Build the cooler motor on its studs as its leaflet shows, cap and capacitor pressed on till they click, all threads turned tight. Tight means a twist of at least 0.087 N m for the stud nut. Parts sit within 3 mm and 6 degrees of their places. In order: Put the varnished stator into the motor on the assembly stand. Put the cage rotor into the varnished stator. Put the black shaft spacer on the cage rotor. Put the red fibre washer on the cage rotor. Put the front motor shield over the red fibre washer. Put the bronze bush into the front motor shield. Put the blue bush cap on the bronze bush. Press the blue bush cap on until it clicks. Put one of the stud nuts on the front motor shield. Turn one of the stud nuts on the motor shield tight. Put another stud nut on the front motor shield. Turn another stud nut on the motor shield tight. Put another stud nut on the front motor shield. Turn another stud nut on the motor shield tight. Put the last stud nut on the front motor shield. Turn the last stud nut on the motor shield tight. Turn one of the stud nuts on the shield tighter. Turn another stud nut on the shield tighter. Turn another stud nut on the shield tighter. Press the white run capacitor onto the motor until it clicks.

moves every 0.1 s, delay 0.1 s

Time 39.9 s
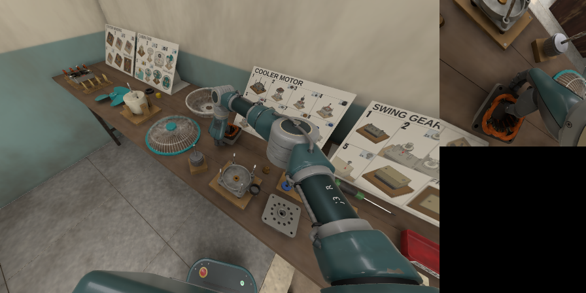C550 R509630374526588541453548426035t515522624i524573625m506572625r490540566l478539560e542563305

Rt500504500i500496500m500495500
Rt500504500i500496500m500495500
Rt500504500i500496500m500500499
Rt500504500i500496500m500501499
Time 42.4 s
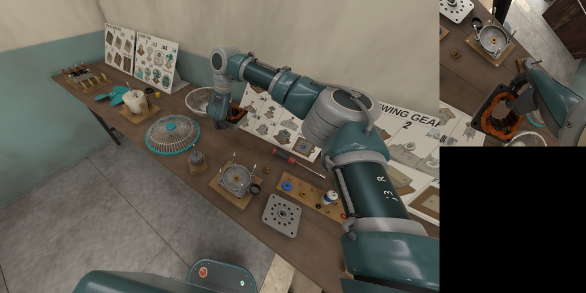C550 R510595362526588539451547427021t516532624i524568625m505567626r490542556l478541551e559544303

R502491458t502531485i497481493r500501500e528494491
R501492457501501499500e525496491
R501493457501502499500e521497492
R501494457e521498491
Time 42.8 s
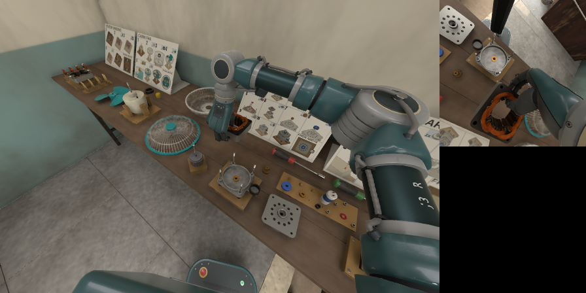C550 R511593345526588539450547428021t516532623i523568625m505567626r490543556l478541551e572542299

R501495458e519497491
R501497458501501499500e517495491
R501499458501502498500e515498492
R500500458e512497493
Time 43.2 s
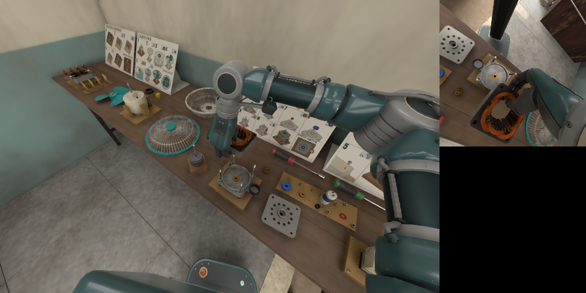C550 R512593328527588538448547428021t516532623i523568625m505567626r490543556l478541551e580541295

R500501458t501531486e512498493
R500504464502501499500e510499494
R500508474e505504497
R499509486501501499500e502503499
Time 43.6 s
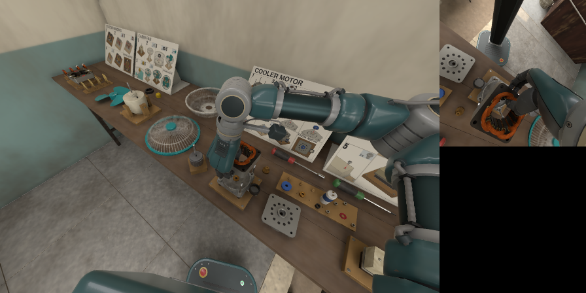C550 R512595311528588538447547429021t515532623i523568625m505567626r490543556l478541551e586542292

R498506494e501503500
R498502498e498501501
Re498500501
hold
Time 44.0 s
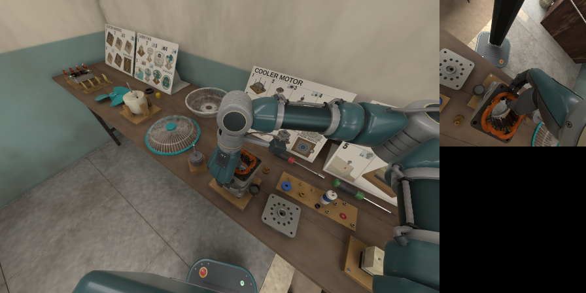C550 R513600308528588537447547429021t515532623i523568625m505567626r490543556l478541551e587544292

hold
R499495499503500498500
hold
Rt500530486
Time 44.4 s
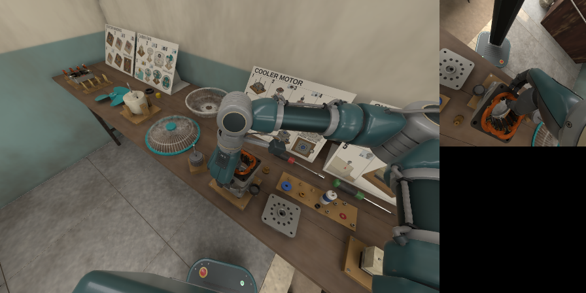C550 R513600308528588538447547430021t515532623i523568625m505567626r490543556l478541551e587545292

hold
hold
R498496498
hold
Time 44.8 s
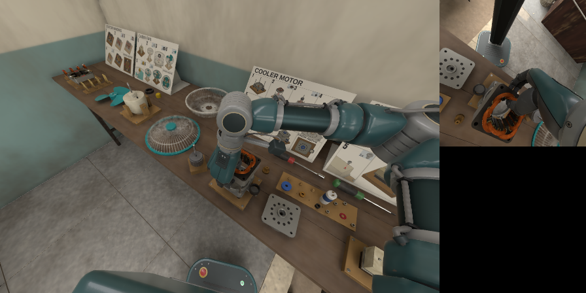C550 R513600308529588538447548430021t514532623i523568625m505568626r490543556l478541551e587544292

R497496498503500498500
hold
hold
hold
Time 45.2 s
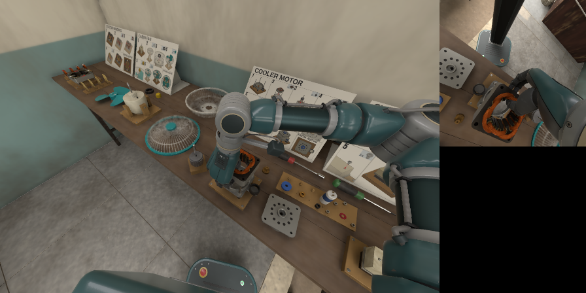C550 R512600308529587539447549430021t514532623i523568625m505568626r490543556l478541551e586544292

R499491499
R499488499502499500500
R499491501502498501500
R500497501502496502500
R500498501502497502500e505502497
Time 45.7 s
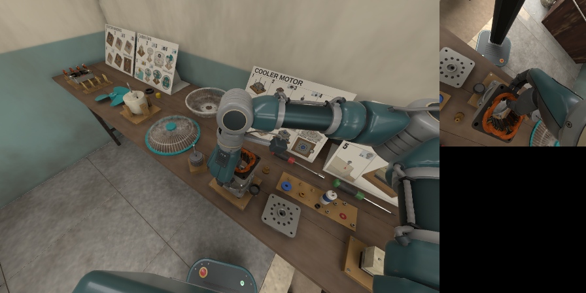C550 R512598309527588539448548430021t514532623i523568625m505568626r490543556l478541551e587544292

Re504499498
Re501497499
Re500496500
hold
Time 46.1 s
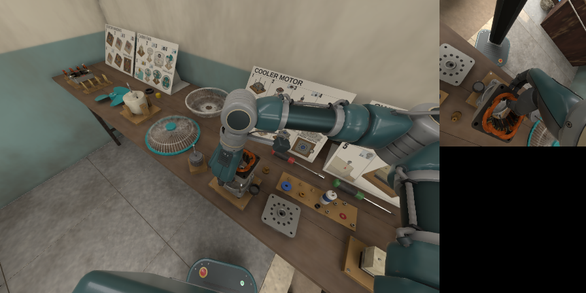C550 R513599309524589540448546428021t514532623i523568625m505568626r490543556l478541551e588545291

hold
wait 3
R499499498
R499503498
R498505498
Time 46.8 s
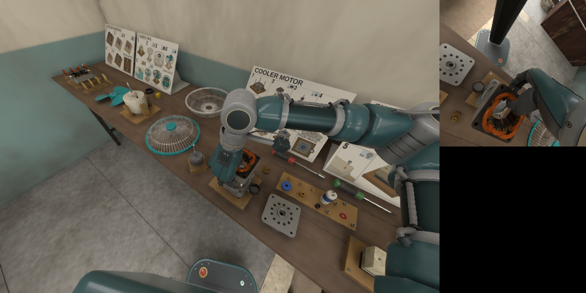C550 R513599309524588540448547428021t514532623i523568625m505568626r490543556l478541551e588545291

R498503498e501500500
Re501501500
Re500499500
Re501497499
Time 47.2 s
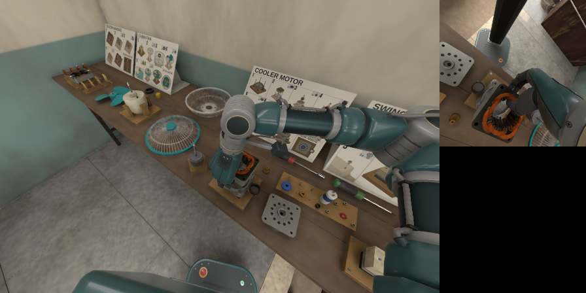C550 R513603309524588540448546428021t514532623i523568625m505568626r490543556l478541551e589547291

Re501496499
Re501497499
Re501497499
Re501497499
Re501497499
Re501497499
Re501497499
Re501497499
Re501497499
Re501497499
Re501497499
Re501497499
R499497498e501497500
R499504498e502501500
R499512498e499506501
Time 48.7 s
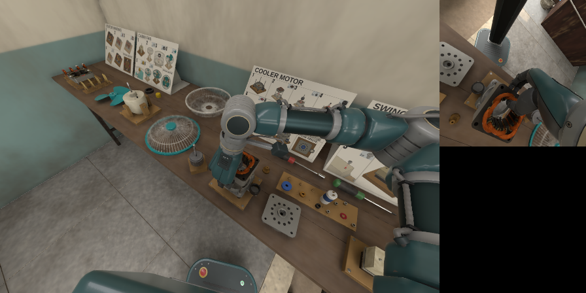C550 R513602309524588540448546428021t514532623i523568625m505568626r490543556l478541551e589547291

R499516498502500499500e499508501
R499516498e500509501
R499515498503500499500t506531486i499481494e500506501
R499516498e498509500
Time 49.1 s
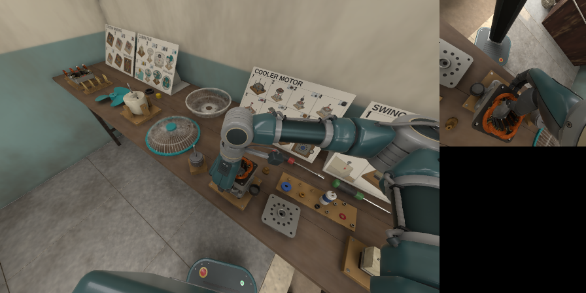C550 R513611309524588540448546428021t513532623i523568625m505568626r490543556l478541551e589552291

R499511498e498505501
R499507498e501503500
Re501500500
R500497498
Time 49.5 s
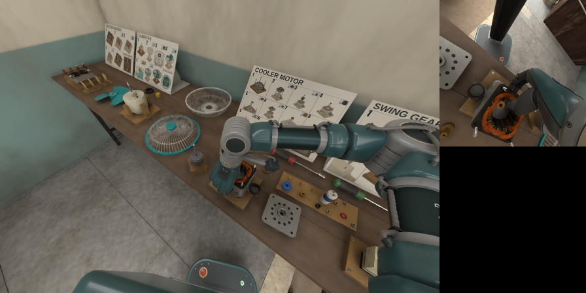C550 R513617309524588541448547429021t515532623i524568625m505568626r490543556l478541551e589554291

hold
hold
R500501499500500499500t503524490i498486496m500485494
Rt501509497i499495499m500495498
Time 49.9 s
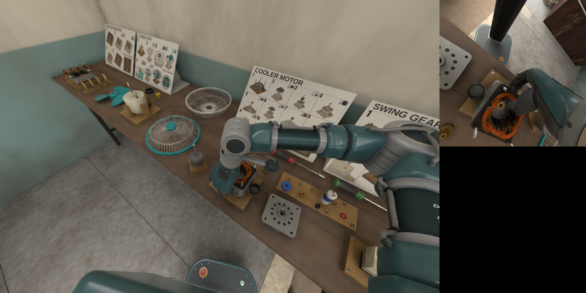C550 R513617309524588541448547429021t515532623i524568625m505567626r490543556l478541551e589554291

Rt500499500i500501500m500501500
Rt500499500i500502500m500502500
Rt500499500i500502500m500502500
Rt500498500i500502500m500503500
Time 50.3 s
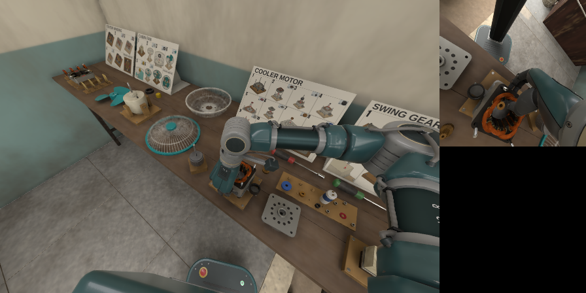C550 R513617310524588540448547428025t515530624i524570625m506568625r490543556l478541551e588555292

Rt500493500i500505500m500506500r500499501l500499501
R500501498500500500500t500489500i500509500m500510500r500498504l501498503
Rt500491501i500506500m500510501l501498505
Ri500501500m501510501r500499507
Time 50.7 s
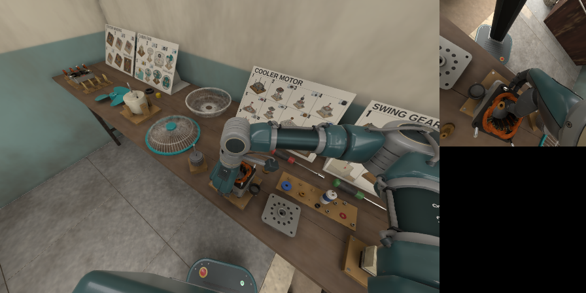C550 R513617310524588541448547429035t514523624i524576625m506571624r490542558l478540552e588554292

Ri500497500m501501500
Rt501500500m500497500r500500504l500500502
Rm500496500r500500502
Rr500500502l500500502
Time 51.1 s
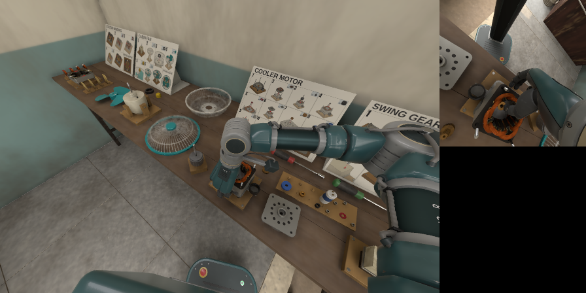C550 R513617309524588541448547429044t515518624i524576625m506578625r490540564l479539557e588555291

hold
Rl500500502
R499499499
R499495499
R499488500l501500500e500492500
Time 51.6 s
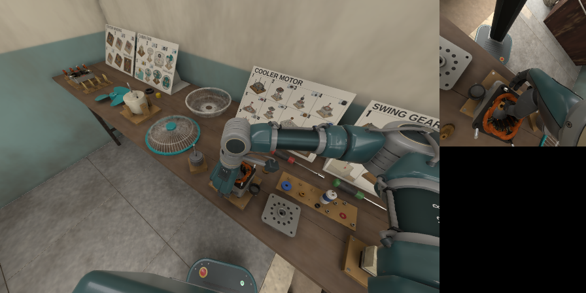C550 R513617309524588541448547429042t515519624i524576625m506576625r490540566l478539559e588555291

R499476500e501484500
R499464499
R499457499
R499456499
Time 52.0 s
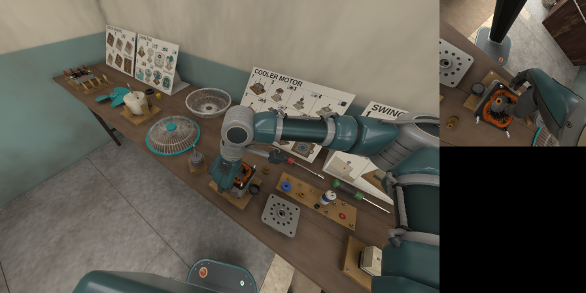C550 R513606309524588541448547429042t515519624i524576625m506576625r490540566l479539559e589550291

R499462500
R499471500
R499481500
R499489499e498491499
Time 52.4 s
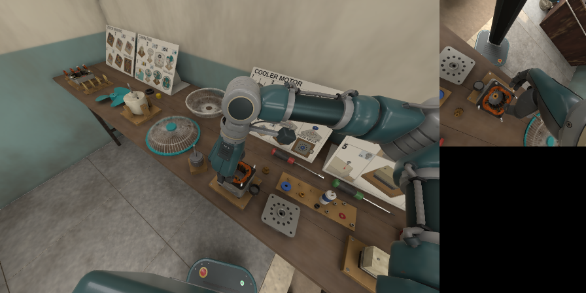C550 R513593310523588541448547429042t515519624i524576625m506576625r490540566l479539559e589542291

R499495499
hold
hold
hold
R492498506499503507500t500494500i500506500m500506500
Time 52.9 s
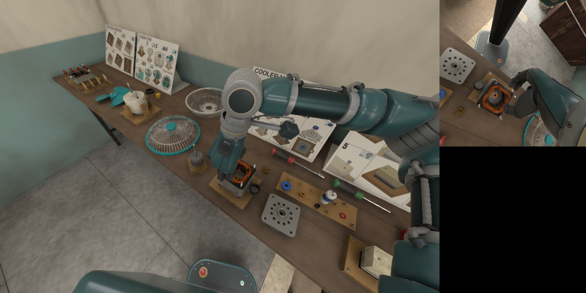C550 R513589310524588541448547429042t515519624i524576625m506576625r490540566l479539559e589539290

R483496513497507516500t500488500i500511500m500511500
R475496520495512522500t500483500i500516500m500515500
R470498525495515524500t500488500i500511500m500511500
R465500528495518522500e498523503
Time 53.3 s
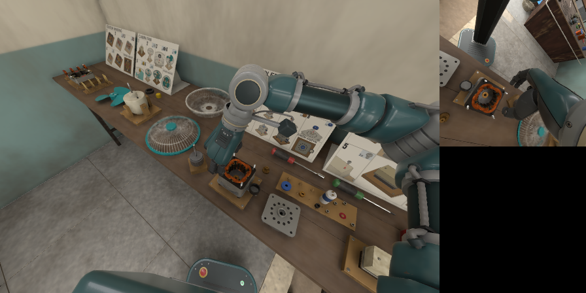C550 R507588315510593535433532433063t515508624i524586625m506586625r490540566l479539559e590544290

R462504529496520519500t500498500e492518507
R461509529495520516500
R463513526495518514500
R472516520496514510500
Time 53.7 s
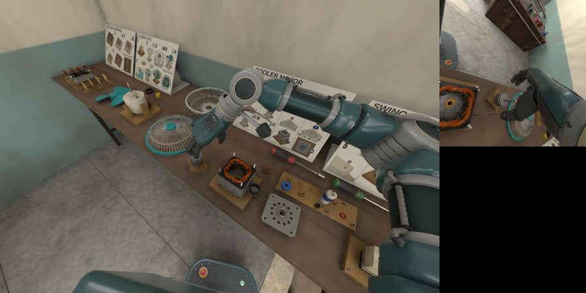C550 R491590327491596528412506453076t515501624i524592625m506592625r490540566l479539559e587552293

R481518513498509506500
R488515507500505503500
R493510503501503501500
hold
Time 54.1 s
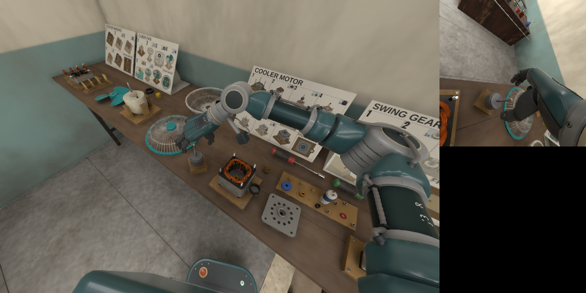C550 R483596333486595526406495467076t515501624i524592625m506592625r490540566l479539559e582559295

R498501499
R498500499500500500500
hold
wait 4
R496506505493500496500
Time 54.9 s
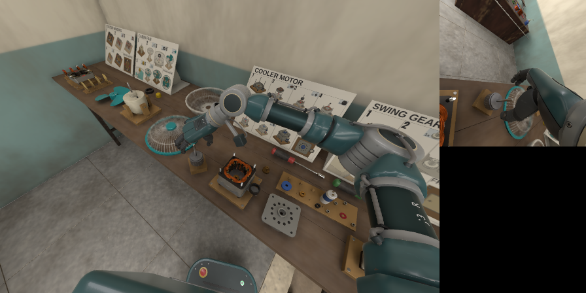C550 R482598334486595527405495468076t515501624i524592625m506592625r490540566l479539559e582560295

R493513511486500492500
R490521514483500490500
R491526513483500491500e464504513
R494529507489500494500
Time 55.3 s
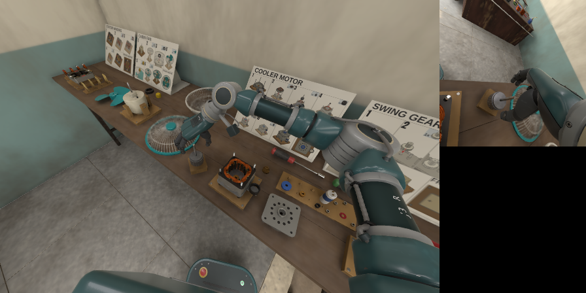C550 R480603337494599511405498469076t515501624i524592625m506592625r490540566l479539559e572560299

R497528502496500497500
R500527499
R500522500
R499515500
